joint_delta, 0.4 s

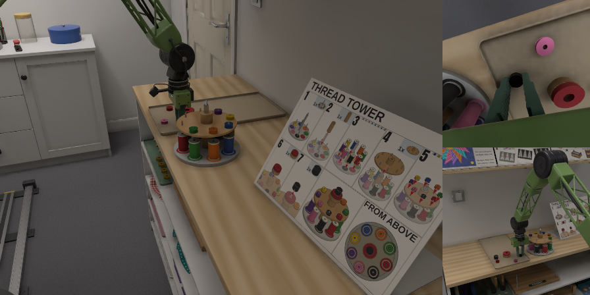R joints -7 44 104 0 31 10, 847 100 827, 0 0 -100, 4 100 0, 24. Torso joints 597. Base. Camera 535 -995 1369, 34 81 -48, 92 -39 0

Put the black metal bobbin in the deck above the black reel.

R514464496500541486476 B500500500
